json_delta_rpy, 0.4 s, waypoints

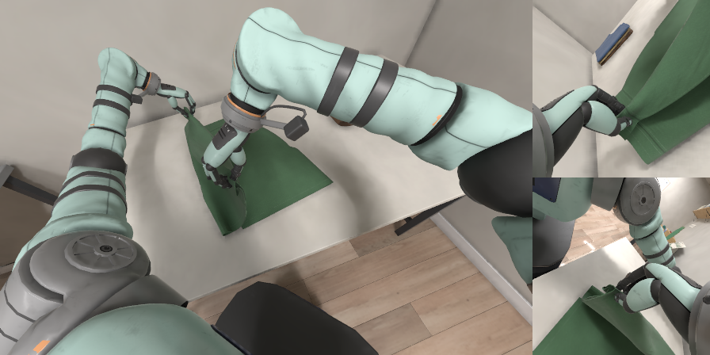R 323 213 177, 0 0 -100, -78 62 0, 0, tips 12 41 100, 18 52 105, 2 50 105. L 533 575 96, 0 0 -100, -79 61 0, 1, tips 15 -35 103, 18 -49 105, 6 -48 105. Base. Head 28 42. Camera 196 43 448, 46 35 -82, 45 -88 -12

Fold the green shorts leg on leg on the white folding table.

{"right": {"position": {"x": 34.0, "y": -22.8, "z": -19.0}, "rotation": {"roll": -0.1, "pitch": -0.1, "yaw": 0.0}, "thumb": {"thumb_x": 6.2, "thumb_y": 26.0, "thumb_z": -18.3}, "index": {"index_x": -1.0, "index_y": -27.1, "index_z": -14.3}, "middle": {"middle_x": 1.8, "middle_y": -13.5, "middle_z": -6.4}}, "left": {"position": {"x": 20.9, "y": -13.9, "z": -9.1}, "rotation": {"roll": 0.0, "pitch": -0.1, "yaw": 0.0}, "grip": 0.00, "thumb": {"thumb_x": 4.0, "thumb_y": -33.9, "thumb_z": -22.4}, "index": {"index_x": -1.9, "index_y": 27.2, "index_z": -15.4}, "middle": {"middle_x": -1.9, "middle_y": 13.1, "middle_z": -6.6}}, "base": {"forward": 0.2, "left": -0.2, "turn_left": 0.0}, "head": {"pan": -0.1, "tilt": 0.1}}
